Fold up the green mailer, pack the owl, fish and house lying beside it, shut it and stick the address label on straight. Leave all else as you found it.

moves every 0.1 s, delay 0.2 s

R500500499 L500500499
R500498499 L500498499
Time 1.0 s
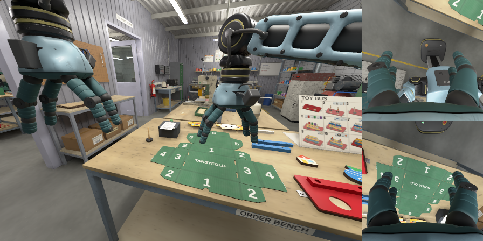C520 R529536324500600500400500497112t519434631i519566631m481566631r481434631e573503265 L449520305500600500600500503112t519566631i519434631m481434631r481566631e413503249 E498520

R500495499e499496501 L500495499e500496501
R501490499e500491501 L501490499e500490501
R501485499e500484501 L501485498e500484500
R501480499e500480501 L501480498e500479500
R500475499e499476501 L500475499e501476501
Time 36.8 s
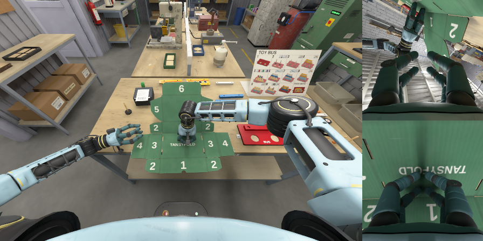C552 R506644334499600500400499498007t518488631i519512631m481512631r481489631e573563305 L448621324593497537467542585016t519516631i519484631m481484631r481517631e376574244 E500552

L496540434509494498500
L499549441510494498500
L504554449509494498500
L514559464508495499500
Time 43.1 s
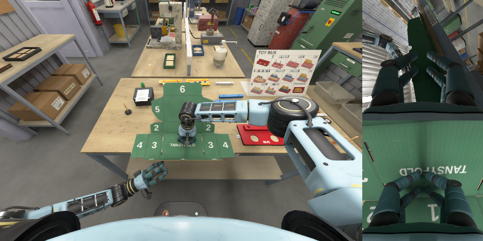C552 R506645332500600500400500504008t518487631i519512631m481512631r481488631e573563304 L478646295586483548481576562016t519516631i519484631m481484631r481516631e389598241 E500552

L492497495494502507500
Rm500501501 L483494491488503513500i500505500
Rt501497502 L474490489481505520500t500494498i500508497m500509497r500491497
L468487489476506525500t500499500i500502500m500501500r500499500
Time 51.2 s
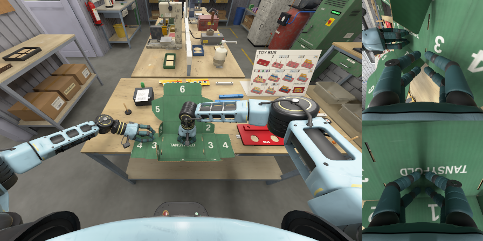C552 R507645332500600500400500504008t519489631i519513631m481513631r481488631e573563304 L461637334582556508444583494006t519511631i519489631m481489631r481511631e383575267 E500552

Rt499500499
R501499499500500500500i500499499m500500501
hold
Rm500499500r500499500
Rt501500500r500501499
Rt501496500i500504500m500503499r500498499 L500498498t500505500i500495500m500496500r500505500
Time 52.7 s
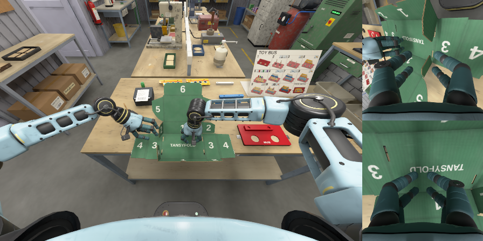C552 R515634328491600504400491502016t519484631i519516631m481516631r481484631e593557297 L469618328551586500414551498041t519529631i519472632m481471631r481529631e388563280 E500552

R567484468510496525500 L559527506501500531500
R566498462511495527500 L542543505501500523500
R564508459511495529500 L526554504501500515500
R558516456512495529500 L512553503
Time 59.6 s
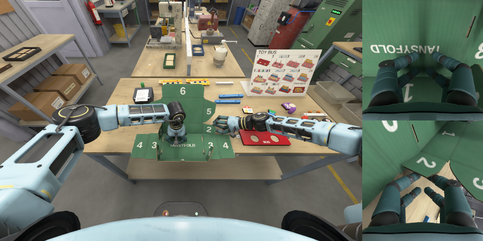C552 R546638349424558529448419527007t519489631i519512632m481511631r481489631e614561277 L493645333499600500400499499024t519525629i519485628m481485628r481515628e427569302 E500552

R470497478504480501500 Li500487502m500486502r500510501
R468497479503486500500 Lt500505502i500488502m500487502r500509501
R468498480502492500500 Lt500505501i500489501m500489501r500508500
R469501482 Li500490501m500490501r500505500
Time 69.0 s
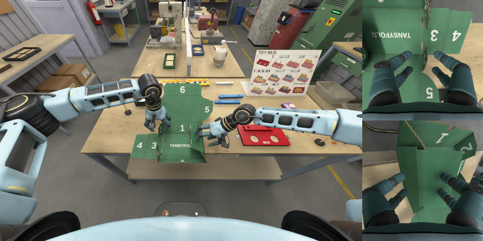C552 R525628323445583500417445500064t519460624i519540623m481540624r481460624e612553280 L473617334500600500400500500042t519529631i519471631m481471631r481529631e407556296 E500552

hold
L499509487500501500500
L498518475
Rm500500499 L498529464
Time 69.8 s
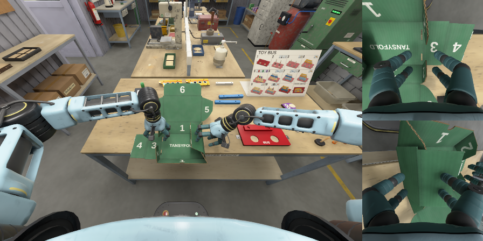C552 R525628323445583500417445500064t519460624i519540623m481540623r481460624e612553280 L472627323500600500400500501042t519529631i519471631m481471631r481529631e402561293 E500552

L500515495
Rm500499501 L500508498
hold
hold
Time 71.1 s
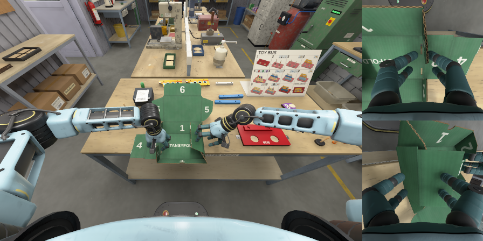C552 R525628323445583500417445500064t519460624i519540623m481540624r481460624e612553280 L472635319500600500400500501012t519513632i519485630m481471631r481529631e402564293 E500552

Li500509496
Lt499496499i500509496
Lt499494498i500509495
Lt499492498
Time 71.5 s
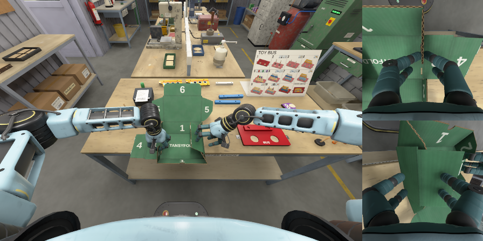C552 R525628323445583500417445500064t519460624i519540623m481540624r481460624e612553280 L472635319500600500400500501000t519508631i519492627m481471631r481529631e402564293 E500552

Lt499490497
R501500499 Lt500489496
R507496499 L500501501t500489494
R515492499 L500502503
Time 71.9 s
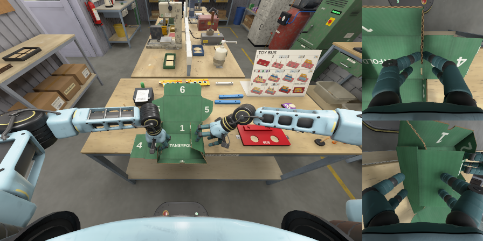C552 R525628323445583500417445500064t519460624i519540623m481540624r481460624e612553280 L472635319500600500400500501000t518505631i519491627m481471631r481529631e402564293 E500552

R525486498 L500504506
R531483498 L500506507
R527484498 L500508508
R519488498m500501500 L499509507
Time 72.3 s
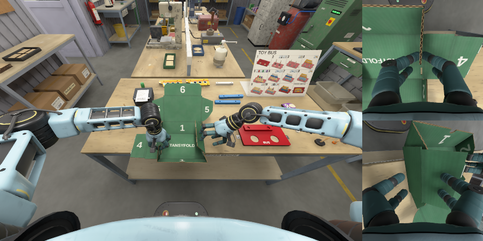C552 R531625323445583500417445501063t519460624i519540623m481539624r481460624e615552276 L472636320500600500400500501000t518504630i519490627m481471631r481529631e403565293 E500552

R509493499 L499510507
Ri500501500 L499510506
L499510505
Rm500501500 L499508503
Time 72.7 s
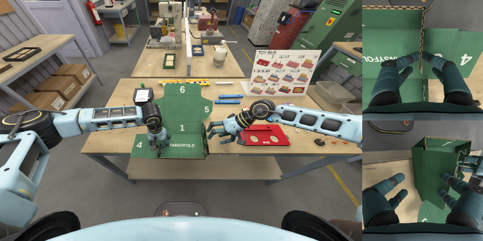C552 R538621323445583500417445500063t519460624i519539623m481539624r481460624e618551270 L472639323500600499400500501000t518504629i519490627m481471631r481529631e404566294 E500552

hold
hold
hold
hold
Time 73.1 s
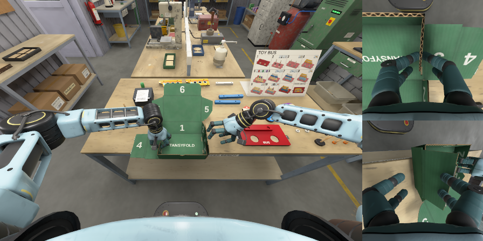C552 R538621323445583500417445500063t519460624i519540623m481539624r481460624e618551270 L472641325500600499400500501000t518503629i519490627m481471631r481529631e405567294 E500552

hold
R499499498m500501500
R500499497
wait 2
R499500499
hold
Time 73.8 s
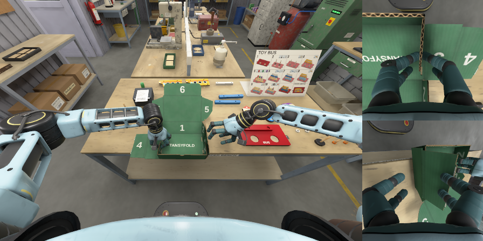C552 R538621322445583500417445500063t519460624i519540623m481539623r481460624e619551270 L472641325500600499400500501000t518503629i519490627m481471631r481529631e405567294 E500552

hold
Lt500501501i500506498
Lt500501500i500501500
Lt500502500i500498500m500498500r500502500
Rm500501500 L499500499t500503499i500495500m500495500r500505500
L499496502t500516500i500487502m500489500r500511500
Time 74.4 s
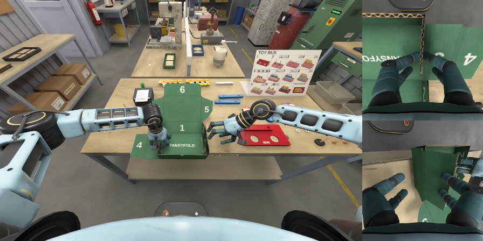C552 R538621322445583500417445500064t519460624i519540623m481539623r481460624e619551270 L472641324500600499400500501001t518506630i519489627m481470631r481529631e405567294 E500552

L500491507t500523501i500484503m500492500r500508500
L500486512t500518501i500488503m500498500r500503500
L500483514i500493502m500505500r500496500
L500481515m500508499r500493500
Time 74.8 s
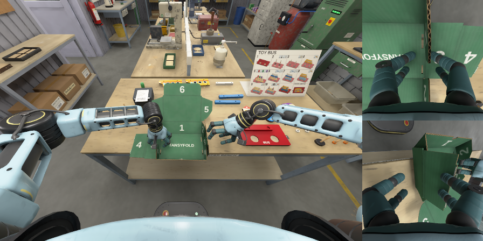C552 R538621322445583500417445500064t519460624i519540623m481540623r481460624e619551270 L472639327500600500400500501035t518526631i519475630m481462631r481537631e405566294 E500552

Rm500501500 L500482514i500498501m500507500r500492501
L499485512
L499490508r500497500
L499494504i500499500m500501500
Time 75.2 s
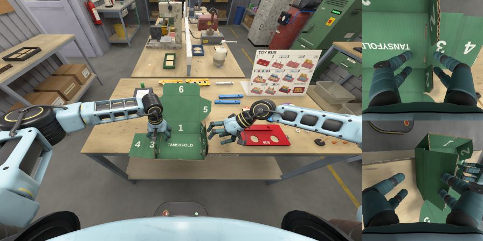C552 R538621322445583500417445500064t519460624i519540623m481540623r481460624e619551270 L472633332500600500400500501040t518528631i519472631m481470631r481530631e406564295 E500552

Lt500501501
hold
hold
L496498502
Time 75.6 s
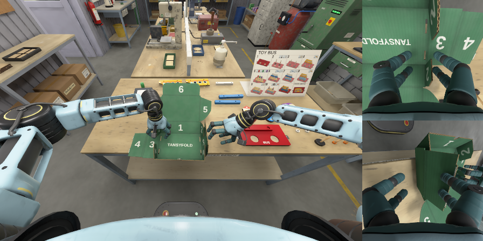C552 R538621322445583500417445500064t519460624i519540623m481540623r481460624e619551270 L472631333500600500400500501042t518529631i519471631m481471631r481529631e407563296 E500552

L493496505500501500500
L492495507500502500500
L493496506
hold
L497499501
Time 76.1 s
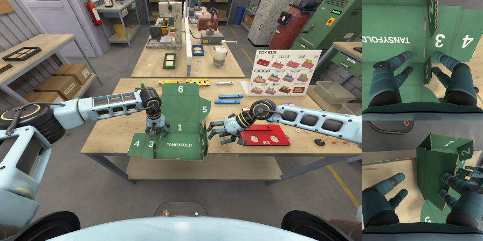C552 R538621322445583500417445500064t519460624i519540623m481540623r481460624e619551270 L471630335500600499400500502042t518529632i519471631m481471631r481529631e406562295 E500552

hold
L499499499
hold
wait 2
Lm500505501r500496501
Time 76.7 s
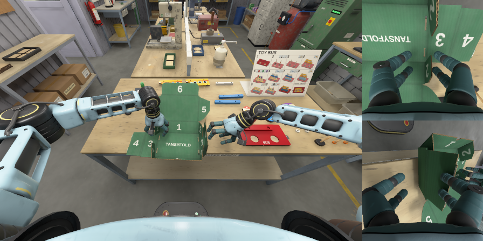C552 R538621322445583500417445500064t519460624i519540623m481540623r481460624e619551270 L470630336500600500400500502042t518529632i519471631m481471631r481529631e406562295 E500552

Lm500510498r500490498
Lm500510498r500490498
Lm500510498r500490498
Lm500510497r500490497
Lm500510497r500490497
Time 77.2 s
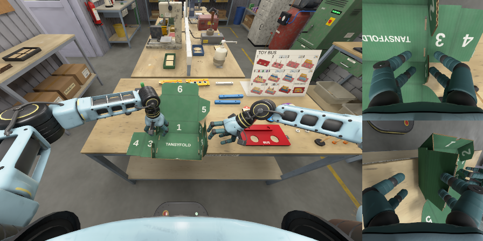C552 R538621322445583500417445500064t519460624i519540623m481540623r481460624e619551270 L470630336500600500400500502042t518529632i519471631m481480630r481520630e406562295 E500552

Lm500509497r500491497
Lm500509496r500491496
Lm500509496r500491496
Lm500509496r500491496
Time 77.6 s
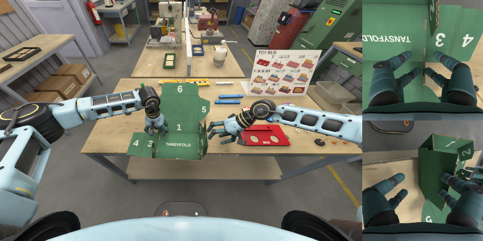C552 R538621322445583500417445500064t519460624i519540623m481540623r481460624e619551270 L470630336500600500400500502042t518529632i519471631m481491627r481510627e406562295 E500552

Lm500509495r500491495
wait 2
R498499499 L500500497m500508496r500492496
R497499499500501500500 L500501494
R495499499 L499503490
R494500499501501500500m500500501 L499504488e495497498
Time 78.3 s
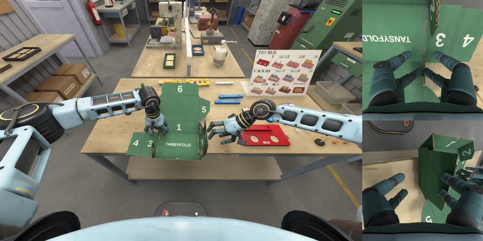C552 R538621322445583500417445501064t519460624i519540623m481540623r481460624e619551270 L470630336500600500400500502042t518529632i519471631m481493626r481508626e406562295 E500552

R494500499501501500500 L499505487e496500498
R494500499 L499506487e496500498
R495499499500501500500 L499507487
Rm500501500e497497504 L499508488
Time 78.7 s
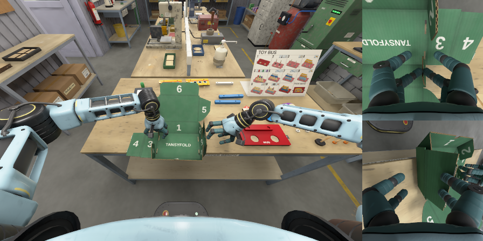C552 R536620322445583501417445501064t519460624i519540623m481540624r481460624e618551270 L470631332500600500400500502042t518529632i519471631m481493626r481508626e404561294 E500552

L499508488
L499509489
R499500499m500501499 L499510490
L499510491
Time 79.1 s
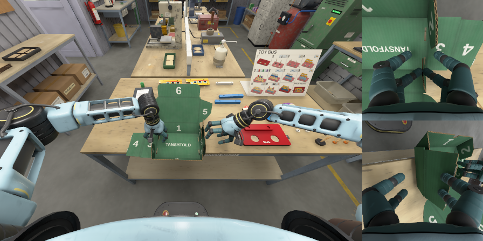C552 R535620322445583501417445502064t519460624i519540623m481539624r481460624e618550271 L470633329500600500400500502042t518529632i519471631m481493626r481508626e403562294 E500552

L499509492
L499508494
hold
L500503498
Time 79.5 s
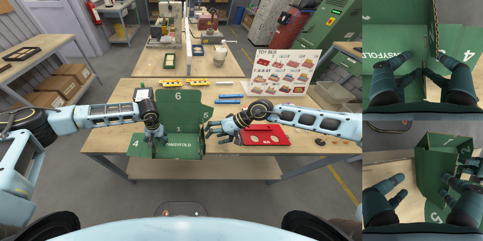C552 R535620322445583501417445502064t519460624i519540623m481540623r481460624e618550271 L469637325500600500400500502042t518529632i519471631m481493626r481508626e402564293 E500552

hold
hold
L499500500
Lt500491500i500506500
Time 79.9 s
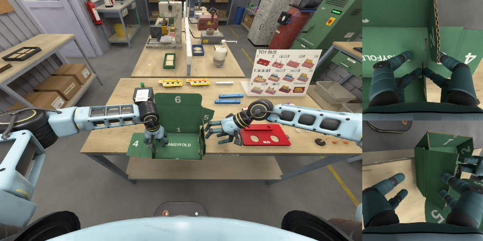C552 R535620323445583501417445502064t519460624i519540623m481540623r481460624e618550271 L470638325500600500400500502042t518529632i519471631m481493626r481508626e402564293 E500552

Lt500491501
Lt500491501i500510498
Lt500490500i500510498
Lt500489498i500510497
